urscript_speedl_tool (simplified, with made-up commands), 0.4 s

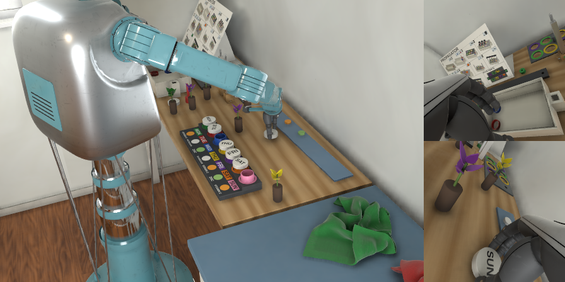R 137 958 1614, 0 100 0, 19 0 98, 45, tips 15 16 124, 21 76 125, 4 75 125. L -352 740 2037, 0 100 0, -66 0 -75, 47, tips 15 -16 125, 21 -78 126, 4 -78 126. Base. Camera 983, -4 52 85, 100 8 0

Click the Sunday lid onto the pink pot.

right: speedl(in_tool([0.016, -0.113, -0.123, 0.00, -0.01, 0.27]), a=5)
right: rq_move(180)
right: set_thumb([-0.001, 0.012, -0.003])
right: set_index([-0.002, -0.010, -0.001])
right: set_middle([0.000, -0.009, -0.001])
left: speedl(in_tool([0.000, 0.000, 0.000, 0.00, 0.00, 0.00]), a=5)
left: rq_move(130)
left: set_thumb([0.000, 0.000, 0.000])
left: set_index([0.000, 0.000, 0.000])
left: set_middle([0.000, 0.000, 0.000])
set_base([0.000, 0.000, 0.000])
